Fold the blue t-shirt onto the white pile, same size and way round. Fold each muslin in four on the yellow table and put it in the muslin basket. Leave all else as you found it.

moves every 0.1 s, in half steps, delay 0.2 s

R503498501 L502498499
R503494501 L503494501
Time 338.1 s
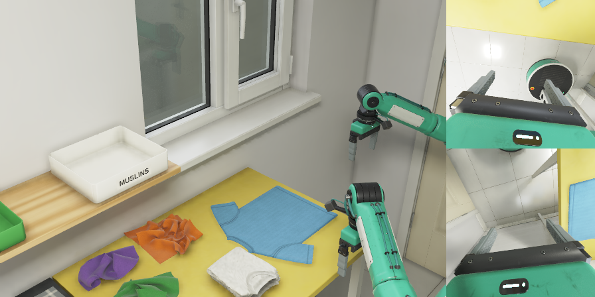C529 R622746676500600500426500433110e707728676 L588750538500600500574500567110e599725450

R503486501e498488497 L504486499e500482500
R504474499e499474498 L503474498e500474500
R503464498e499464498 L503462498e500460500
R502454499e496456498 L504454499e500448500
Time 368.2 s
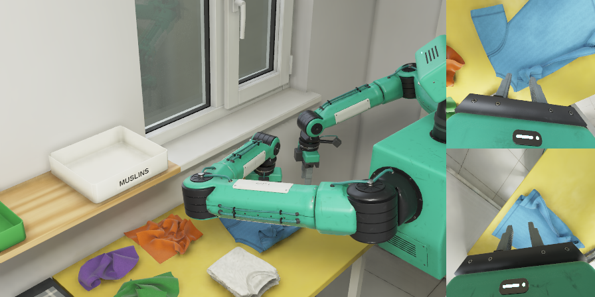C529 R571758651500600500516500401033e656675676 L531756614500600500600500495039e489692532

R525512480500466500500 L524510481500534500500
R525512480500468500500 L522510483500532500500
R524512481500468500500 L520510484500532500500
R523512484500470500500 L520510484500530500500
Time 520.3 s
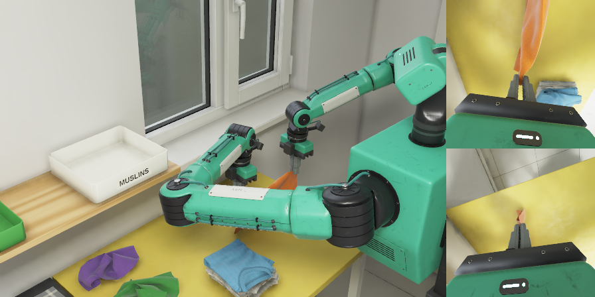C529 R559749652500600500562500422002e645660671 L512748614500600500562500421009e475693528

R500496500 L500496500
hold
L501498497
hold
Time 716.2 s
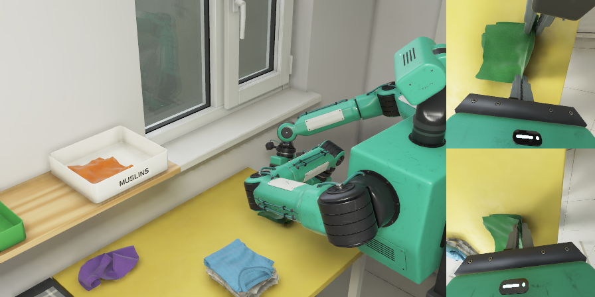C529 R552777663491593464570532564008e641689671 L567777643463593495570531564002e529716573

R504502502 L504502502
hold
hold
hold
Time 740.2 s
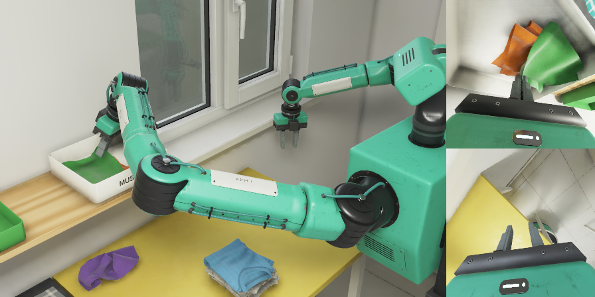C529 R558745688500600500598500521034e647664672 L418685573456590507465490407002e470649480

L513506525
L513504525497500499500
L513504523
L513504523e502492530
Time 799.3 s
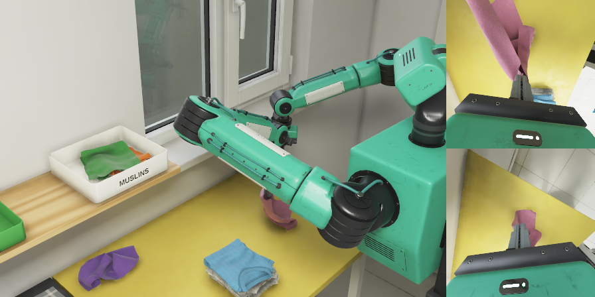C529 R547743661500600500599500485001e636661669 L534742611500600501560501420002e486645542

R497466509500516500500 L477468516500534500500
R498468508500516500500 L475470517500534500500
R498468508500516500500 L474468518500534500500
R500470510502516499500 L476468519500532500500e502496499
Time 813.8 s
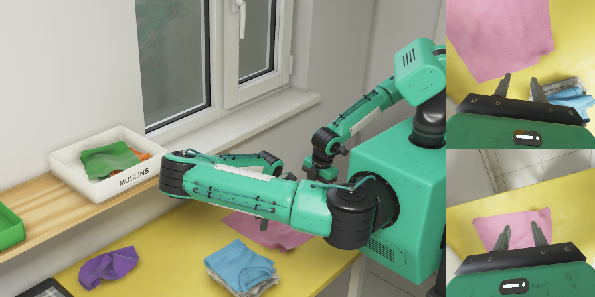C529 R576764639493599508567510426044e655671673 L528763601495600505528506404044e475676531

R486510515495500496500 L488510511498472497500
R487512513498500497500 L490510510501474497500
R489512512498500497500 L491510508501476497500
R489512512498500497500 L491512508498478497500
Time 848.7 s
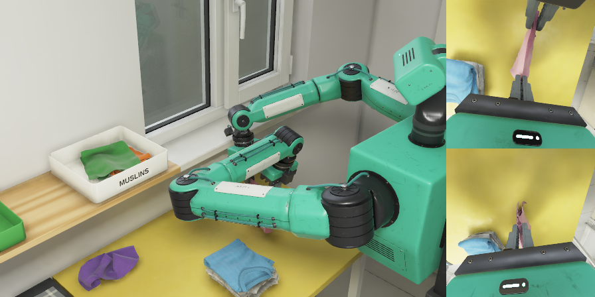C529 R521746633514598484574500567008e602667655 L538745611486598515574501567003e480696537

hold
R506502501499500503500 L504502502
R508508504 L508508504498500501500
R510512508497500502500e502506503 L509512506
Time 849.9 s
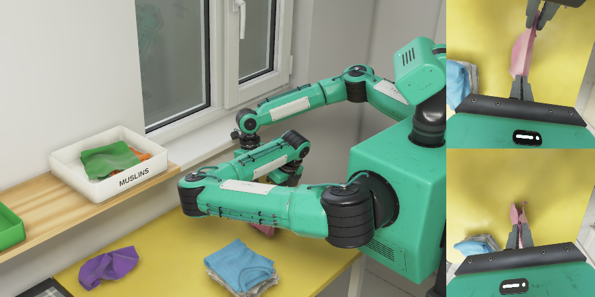C529 R525752637510598480574506567008e609671659 L542751615481598511574506567003e486698545

R519518516496500505500 L519518516496500505500
R520518518496500505500 L521518517496500505500
R520518518496500505500e517510510 L521520517496500505500
R521520520498500504500e517510508 L521520517496500505500
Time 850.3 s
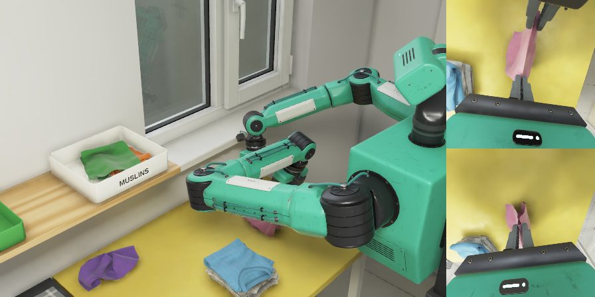C529 R529757641506597477574511567008e614675662 L546756619478597508574511567003e491699551

R520520518496500505500 L520520518496500505500
R521520520496500505500 L521520520496500505500
R521522520496500505500 L522522519496500505500
R521520520496500505500 L521520520498500504500
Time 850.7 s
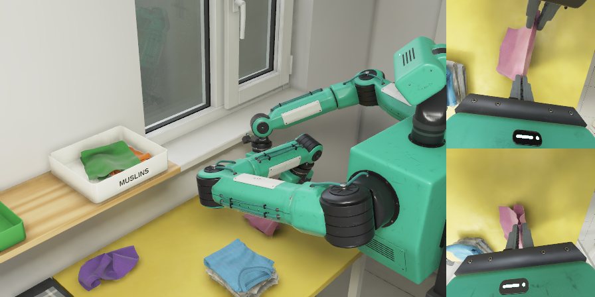C529 R533761645503597474573516566008e620677665 L550761624474597505573516566003e497701557

R521520520496500505500 L520520518497500502500
R521518520496500505500 L520520518495500503500
R520518518 L522518519496500505500
R521518520497500502500 L522518519496500505500
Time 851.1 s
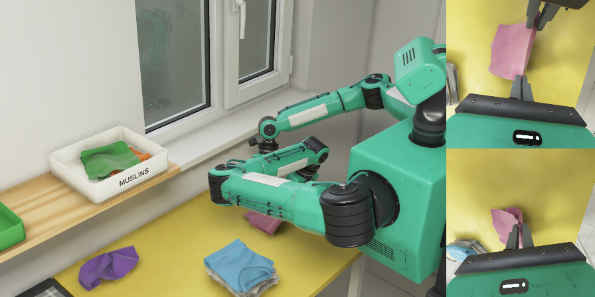C529 R538767650499596471573521566008e626681667 L555766629472596502572520566003e504703563

R521518520496500505500e518514505 L520518518498500504500
R518516519496500505500 L520516518498500504500
R519516516498500504500 L520514518498500504500
R519516516498500504500 L519514516498502504500
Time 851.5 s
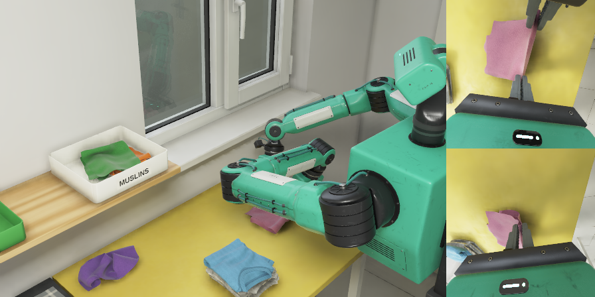C529 R542771655496595468572525565008e631684669 L559770633468595499572525565003e512705568

R518514519 L517514515497502502500e532500519
R517512518497500502500 L519512516497500502500
R516510516 L517510515
R516510513498500504500 L516512513499500503500
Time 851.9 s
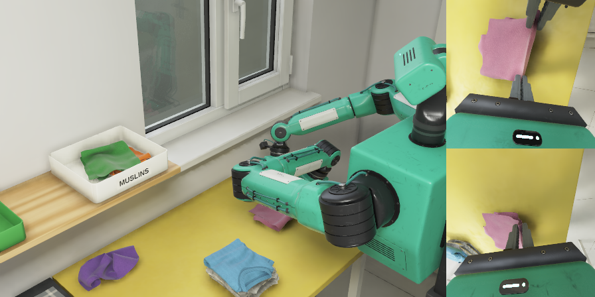C529 R547775659494594466571528564008e636687670 L563774638466594497571528564003e520706573

R513508513 L513510513499500503500
R512508511498500501500 L514508510499500503500
R512508511498500501500 L511506509498500501500
R511506509 L510506508498500501500
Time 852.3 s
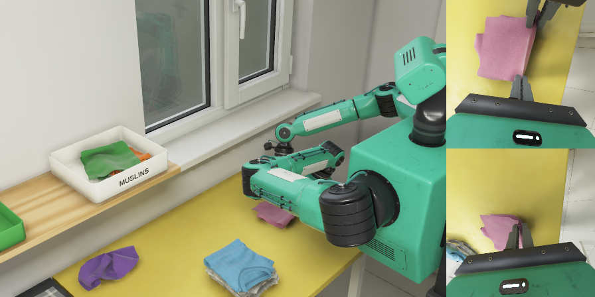C529 R550778663491593464570531564008e640690670 L567777641464593495571531564003e526707576

R509502506499500503500 L509504506498500501500
R504500502
L502498499
hold
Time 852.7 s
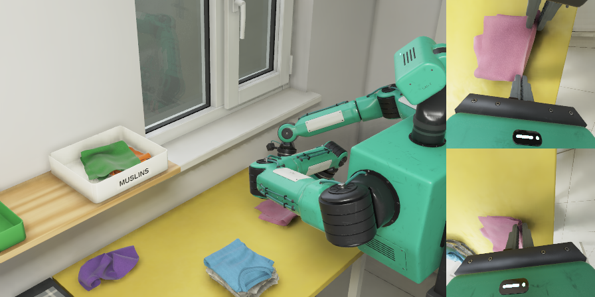C529 R553780665490592463570533564008e642691670 L569779644463593494570533564003e531708577

L501498497
hold
hold
hold
R498496497e490494500
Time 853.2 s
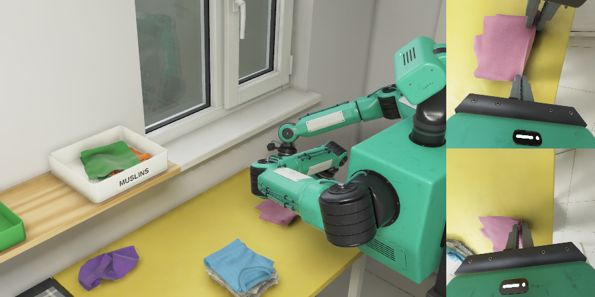C529 R553780666490592463570533563008e642692670 L570779644463593494570533563003e532708578

Re490496500
hold
hold
hold
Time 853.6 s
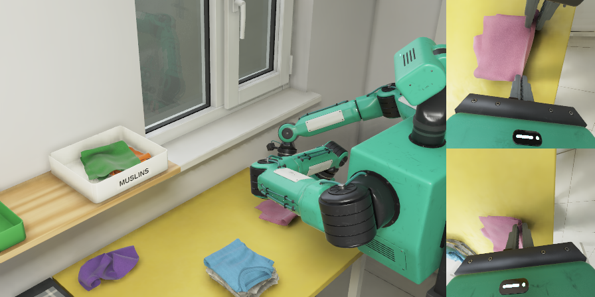C529 R552779665490592463570533563008e642690670 L570779644463593494570533563003e532708578

R501498497500500500526
hold
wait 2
R499498498
R499492506
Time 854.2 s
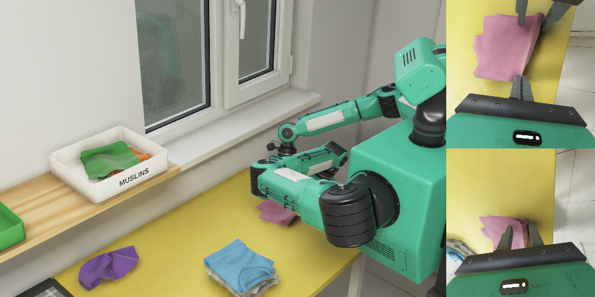C529 R552780665490592463570533563034e642691670 L570779644463593494570533563003e532708578

R496486512
R495478518502502499500
R496474519502504496500
R499466523503508493500
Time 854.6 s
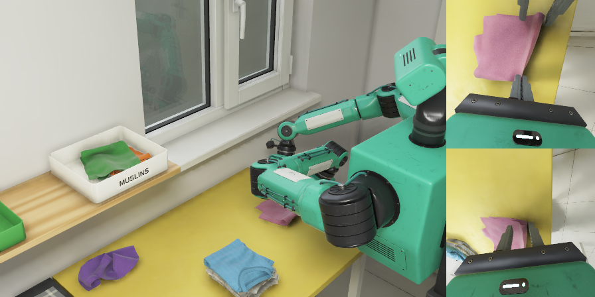C529 R552778668490592463570533563034e641690670 L570779644463593494570533563003e532708578

R500458524505512489500
R502452528508514487500e486464500
R504452527508516487500
R505450525508518487500
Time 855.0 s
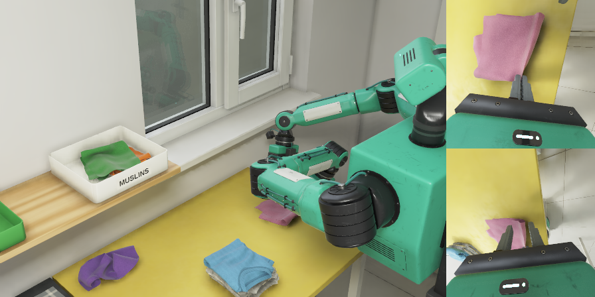C529 R552770674493594466576527559034e640686671 L570779644463593494570533563003e532708578

R510452525511518488500
R511454524516520491500
R512458521518522495500
R511460519517522496500e510460500
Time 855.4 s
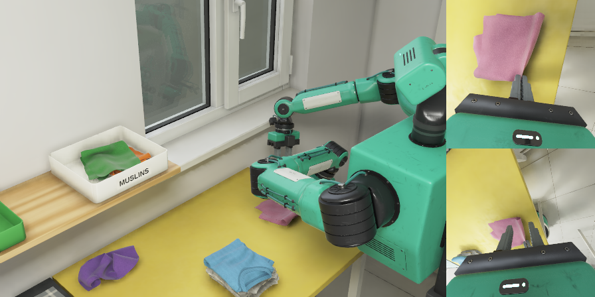C529 R553760680498597474586515549034e640678671 L570779644463593494570533563003e532708578

R511462519517522496500e507462500
R511464516517520496500
R512468514517518496500
R511474512514518495500
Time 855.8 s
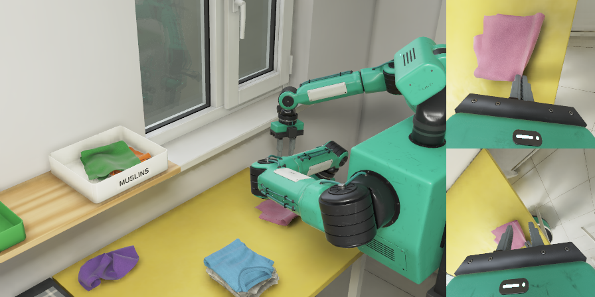C529 R556752685498599487593507535034e643670672 L570779644463593494570533564003e532708578

R510476510512516497500
R509482506511512498500
R508486504506508498500
R504492502
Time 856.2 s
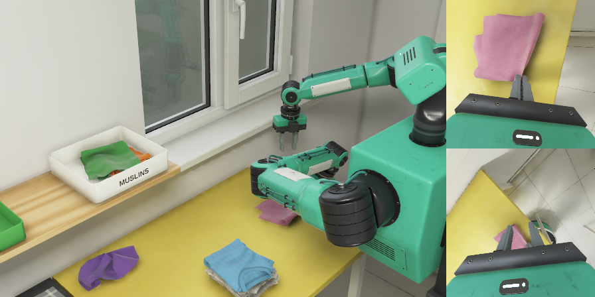C529 R558747688499600498597501524034e646664672 L570779644463593494570533563003e532708578

R502496499502502499500
hold
R499496496
hold
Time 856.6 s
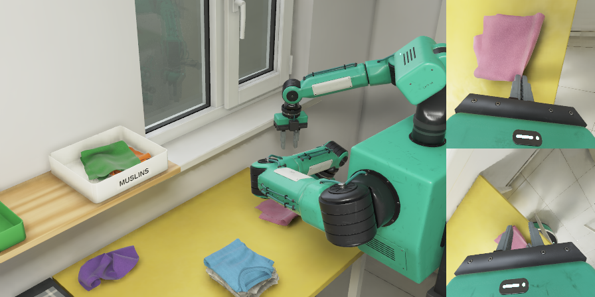C529 R559745689500600500598500521034e646663672 L570779644463593494570533563003e532708578

hold
L497486495501500497500
L494474492500498493500
L492468491499498488500
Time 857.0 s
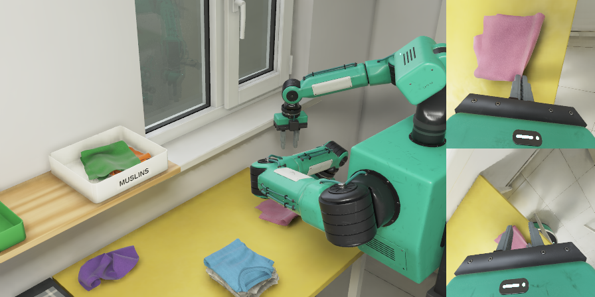C529 R559745688500600500598500521034e646663672 L570779644463593494570532563003e532708578

L492468491501498487500
L492466491501498487500
L490464490500498486500
L489462488500496486500e467488487
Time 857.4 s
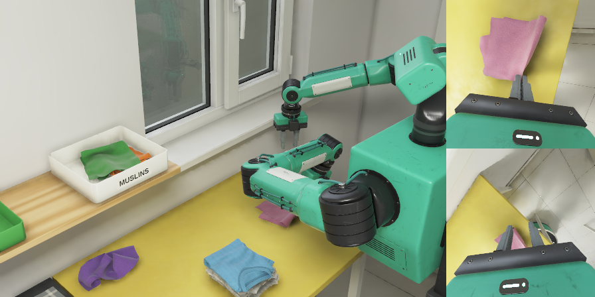C529 R559745688500600500598500521034e646663672 L568772642471595494572526565003e526706576

L487462487500498486500e465488485
L485460486497506485500e467490484
L483460485494512485500e468486485
L480460485493516486500
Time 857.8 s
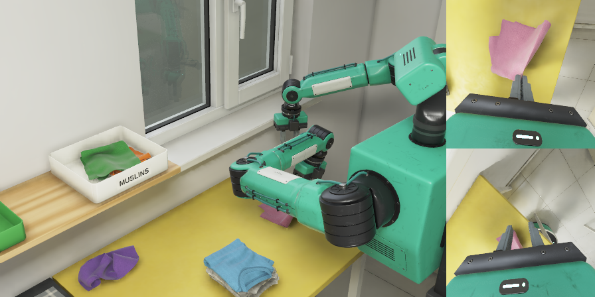C529 R559745688500600500598500521034e646663672 L565764640482598493574518565003e518704572

L479460483491518484500
L478460481491518484500
L475460481491518484500
L473458482491520484500
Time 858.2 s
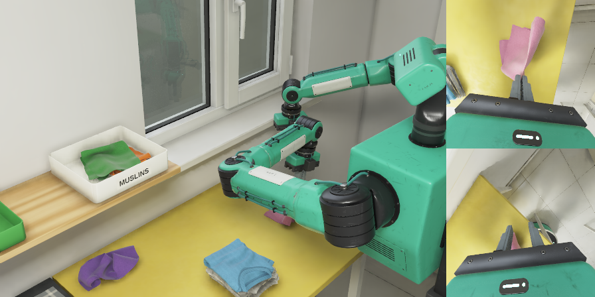C529 R559745688500600500598500521034e646663672 L561755638493599490583512554003e511701569

L472460480491520484500
L472460480490520485500
L472458480490520485500e479468490
L470458482490524492500e481446496
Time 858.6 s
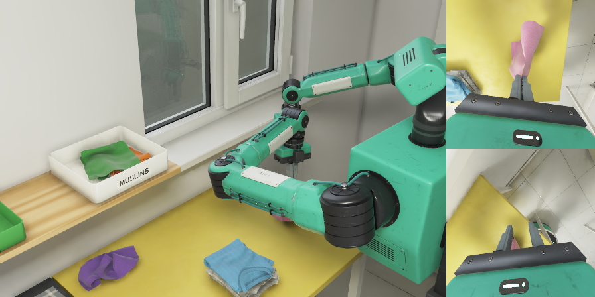C529 R559745688500600500598500521034e646663672 L555747634503599484591504540003e504699565

L471458483490528500500e489436505
L471458483489528502500e493438505
L471458483491528501500e495440503
L470458484490528500500e499436506
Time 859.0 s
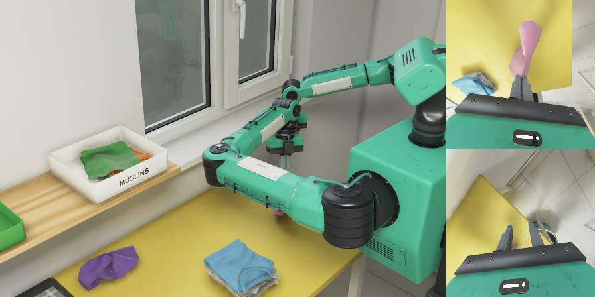C529 R559745688500600500598500521034e646663672 L549738630503597476598502522003e500688563

Re493508500 L468458485488530501500e502438503
L468458485489530502500e503440501
Re494496499 L468458485489530502500e506442501
L468458485489530502500e506442498
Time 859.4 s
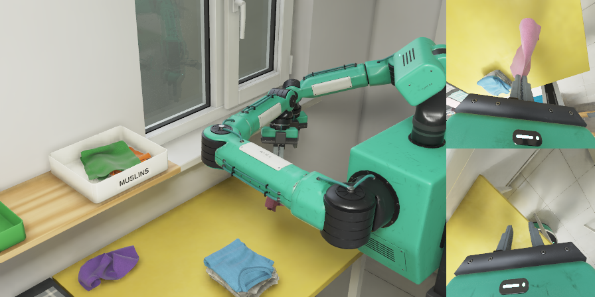C529 R559745688500600500598500521034e647663672 L542729628496595468600504499003e499675564

L470460484491530501500e507446500
L470460484489530502500e509442496
L470460484489530502500e512442497
L470458484489530502500e511448495
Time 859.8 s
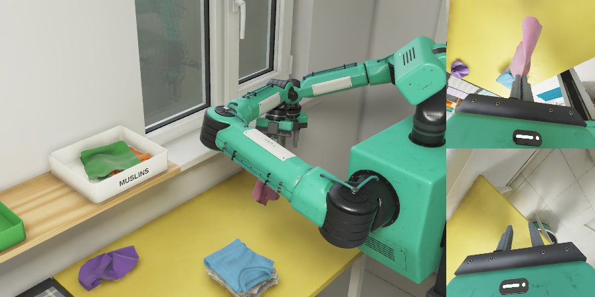C529 R559745688500600500598500521034e646662671 L535720625487592464597504476003e499661563

L470458482489530502500e510446490
L472460480491530501500e510448490
L474460479491530501500e511448488
L473460478491530501500e511446485
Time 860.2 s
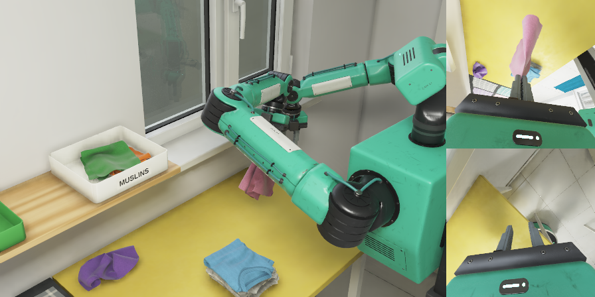C529 R559745688500600500598500521034e646662671 L529712622477589461589503454003e501648561

L473460475492530503500e511444480
L475460474495530503500e509444474
L476460475497530502500e500456471
L476462475499530503500e490470468
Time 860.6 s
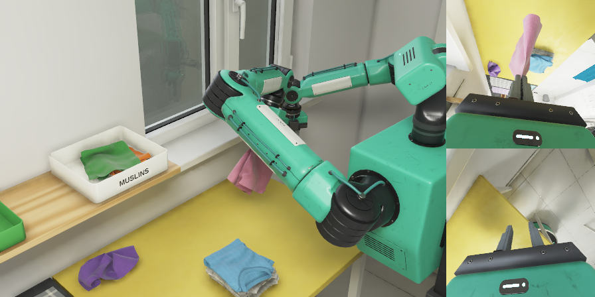C529 R559745688500600500598500521034e646662671 L523704618466586462575501434003e503635557

L475464474499530503500
L477464474498530504500
L476464475498528504500
L476466475498528501500
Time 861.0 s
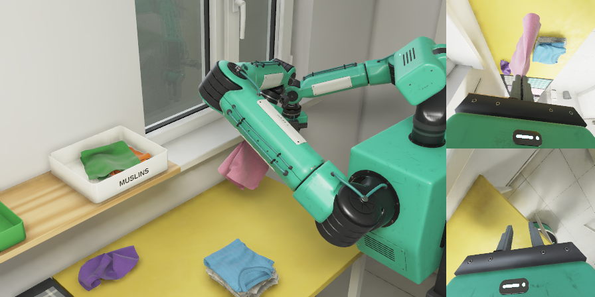C529 R559745688500600500598500521034e646662671 L517696613457585470558501419003e501627549

L479466476498528501500
L479466476499526503500
L477468477498524504500
L477468477498524504500e487484460
